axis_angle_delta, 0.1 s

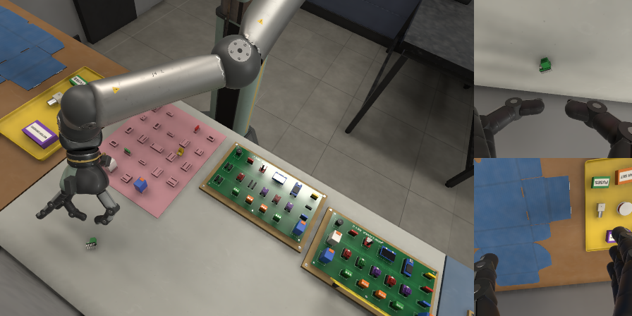R 536 -449 333, 0 0 -100, 0 100 0, 126, tips 0 -75 145, 23 74 147, 0 74 147, -23 74 147. L 758 156 81, 47 32 -82, -39 91 12, 21, tips 0 22 129, 23 -98 133, 0 -17 130, -23 -101 130. Base. Camera 795 484 728, -51 -21 -84, -56 82 13

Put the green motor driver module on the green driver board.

right position: 0.0 0.0 0.0
left position: 0.6 0.0 -1.3; rotation: -0.26 -0.48 0.84 13.0; gripper: 2.0; thumb: 0.0 -0.2 0.0; index: 0.0 -0.2 -0.2; middle: 0.0 -0.2 0.1; ring: 0.0 -0.2 -0.2
base: 0.0 0.0 0.0
